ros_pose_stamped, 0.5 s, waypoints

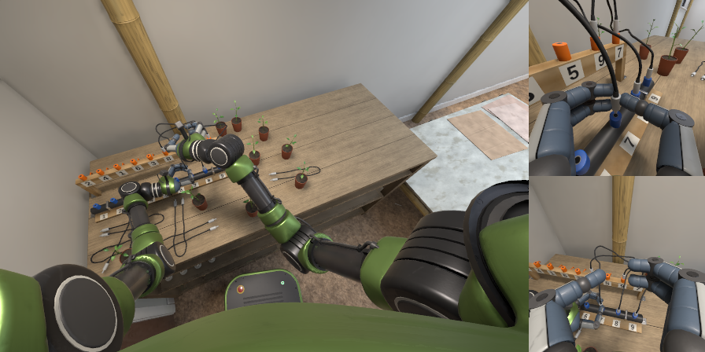R 598 199 1207, 86 40 -31, 45 -88 12, 27, tips 0 -23 129, 12 22 130, -12 22 130. L 622 255 958, 76 -62 -21, -64 -77 -6, 5, tips 0 11 128, 12 -10 130, -12 -12 130. Base. Camera 101 -7 1707, 50 -7 -86, -13 -99 0
right_pose: {position: {x: 0.5977, y: 0.1991, z: 1.2075}, orientation: {x: -0.778, y: -0.225, z: -0.580, w: 0.090}}
right_gripper: {position: 0.0271}
right_thumb: {thumb_x: 0.0000, thumb_y: -0.0225, thumb_z: 0.1294}
right_index: {index_x: 0.0115, index_y: 0.0217, index_z: 0.1303}
right_middle: {middle_x: -0.0115, middle_y: 0.0215, middle_z: 0.1304}
left_pose: {position: {x: 0.6221, y: 0.2554, z: 0.9583}, orientation: {x: 0.724, y: -0.283, z: 0.599, w: 0.191}}
left_gripper: {position: 0.0050}
left_thumb: {thumb_x: 0.0000, thumb_y: 0.0109, thumb_z: 0.1277}
left_index: {index_x: 0.0115, index_y: -0.0104, index_z: 0.1297}
left_middle: {middle_x: -0.0115, middle_y: -0.0120, middle_z: 0.1298}
base: {forward: 0.0000, left: 0.0000, turn_left: 0.000}

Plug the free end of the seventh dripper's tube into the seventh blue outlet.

right_pose: {position: {x: 0.5976, y: 0.1994, z: 1.2075}, orientation: {x: -0.778, y: -0.225, z: -0.580, w: 0.090}}
right_gripper: {position: 0.0273}
right_thumb: {thumb_x: 0.0000, thumb_y: -0.0230, thumb_z: 0.1293}
right_index: {index_x: 0.0115, index_y: 0.0216, index_z: 0.1303}
right_middle: {middle_x: -0.0115, middle_y: 0.0214, middle_z: 0.1305}
left_pose: {position: {x: 0.6217, y: 0.2550, z: 0.9495}, orientation: {x: 0.728, y: -0.285, z: 0.594, w: 0.189}}
left_gripper: {position: 0.0000}
left_thumb: {thumb_x: 0.0000, thumb_y: 0.0018, thumb_z: 0.1221}
left_index: {index_x: 0.0115, index_y: -0.0030, index_z: 0.1260}
left_middle: {middle_x: -0.0115, middle_y: -0.0037, middle_z: 0.1259}
